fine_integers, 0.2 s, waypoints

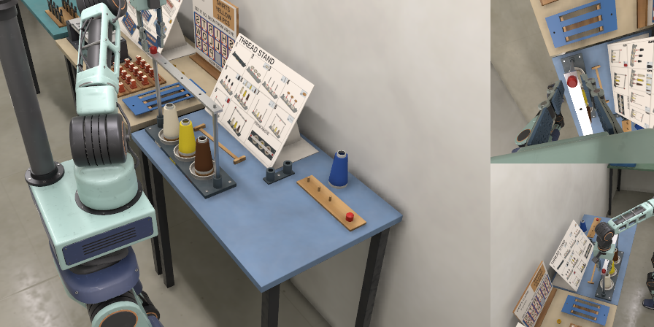R 370 574 328, 0 0 -100, 100 6 0, 38. Base. Camera -187 -1024 1151, 38 69 -62, 87 -49 0
37016,57357,32754,21533,22831,5,3842,0,0,0

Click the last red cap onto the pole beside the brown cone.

37740,55913,34245,21555,22839,8,3843,-4,-11,0
